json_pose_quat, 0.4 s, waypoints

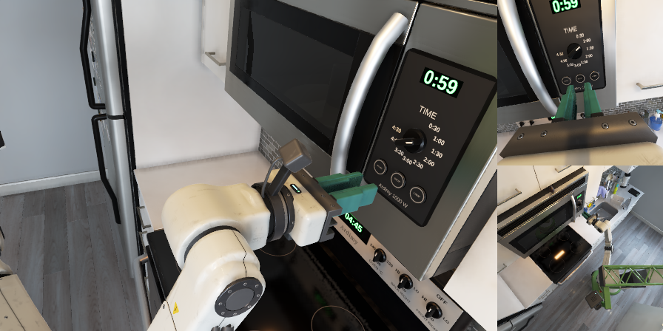R 509 -583 1553, 71 -71 0, -71 -71 0, 18. Camera 101 -540 1815, 81 23 -54, 33 -94 10
{"arm": {"position": [0.509, -0.583, 1.553], "rotation": [0.269, 0.653, -0.271, 0.654], "gripper": 0.018}}

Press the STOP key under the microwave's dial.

{"arm": {"position": [0.464, -0.539, 1.554], "rotation": [0.266, 0.655, -0.266, 0.655], "gripper": 0.076}}
